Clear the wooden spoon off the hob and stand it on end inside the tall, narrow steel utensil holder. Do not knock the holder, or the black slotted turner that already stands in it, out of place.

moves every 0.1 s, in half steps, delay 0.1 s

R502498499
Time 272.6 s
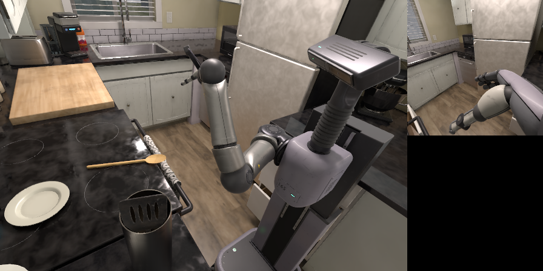C535 R498572428438559552563497578081t513490603i518589604m503590605r489590602e534609348

R502494499
R502482499e500484500
R502464499e500466500
R502446499e500448500
R502434499e499438502
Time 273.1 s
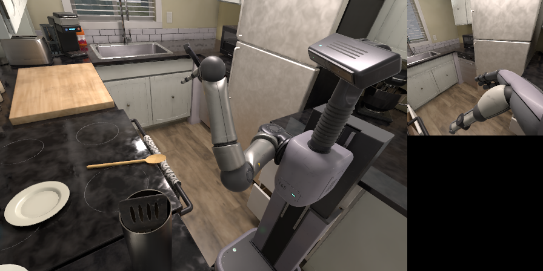C535 R498570428438559552563497578081t513490603i518589604m503590605r489590602e534607348

R502440501e499442502
R502448501e499450502
R502456501e500458500
R502456499e500458500
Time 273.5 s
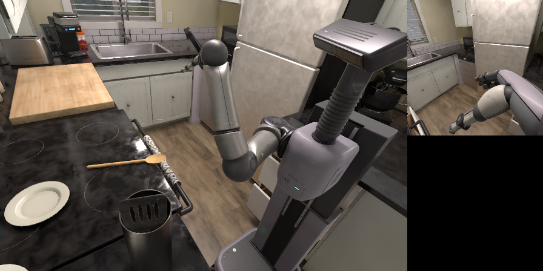C535 R498560428438559552563497578081t513490603i518589604m503590605r489590602e534597348

R502456499e500458500
R502456499e501460498
R502454499e500456500
R502458499e501460498
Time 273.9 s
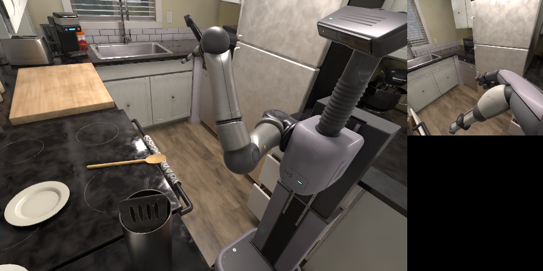C535 R498553428438559552563497578081t513490603i518589604m503590605r489590602e534590348

R504470499e501468498
Re504486495
hold
hold
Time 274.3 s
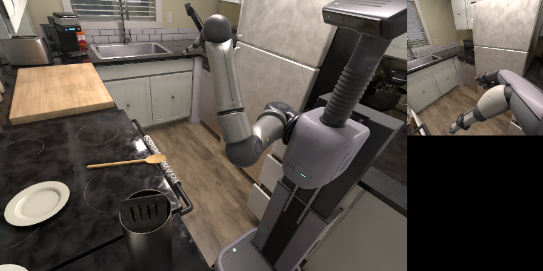C535 R498547428438559552563497578081t513490603i518589604m503590605r489590602e534584348

hold
hold
hold
Rr500498500
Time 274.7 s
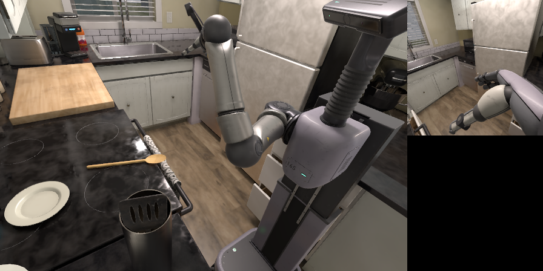C535 R498547428438559552563496578081t513490603i518589604m503590605r489590602e534584348

Ri501500500m501500500r500479500
Ri502500500r501454487
Rm502500500r502450465
Rr502466454
